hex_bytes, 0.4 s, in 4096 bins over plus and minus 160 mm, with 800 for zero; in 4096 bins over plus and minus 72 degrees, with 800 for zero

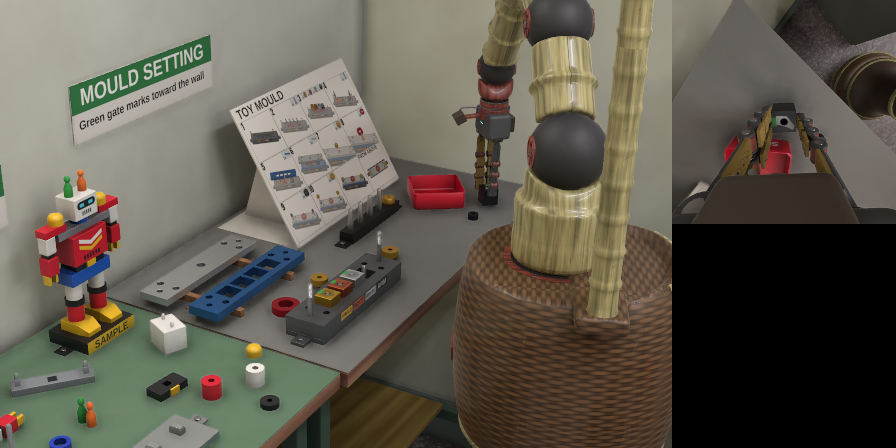R 352 964 2336, 0 100 0, 24 0 -97, 35. Base. Camera 1017, 0 42 91, 100 0 0

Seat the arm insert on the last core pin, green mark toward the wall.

6339A14AE800801788CD4800800800
